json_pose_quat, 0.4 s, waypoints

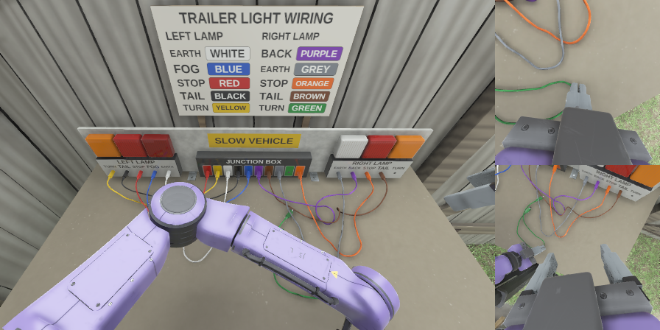R 375 -407 302, 31 21 -93, 54 -84 -1, 80. L 284 -237 36, 32 -24 -92, -61 -79 -1, 2. Base. Head 0 46. Camera 130 0 625, 69 1 -72, 1 -100 0
{"right": {"position": [0.375, -0.407, 0.302], "rotation": [0.057, -0.941, -0.278, -0.183], "gripper": 0.080}, "left": {"position": [0.284, -0.237, 0.036], "rotation": [0.064, 0.925, -0.318, 0.195], "gripper": 0.002}, "base": [0.000, 0.000, 0.000], "head": [0.008, 0.809]}

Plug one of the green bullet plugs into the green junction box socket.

{"right": {"position": [0.375, -0.406, 0.302], "rotation": [0.057, -0.941, -0.277, -0.185]}, "left": {"position": [0.278, -0.247, 0.021], "rotation": [0.063, 0.927, -0.321, 0.185], "gripper": 0.024}}
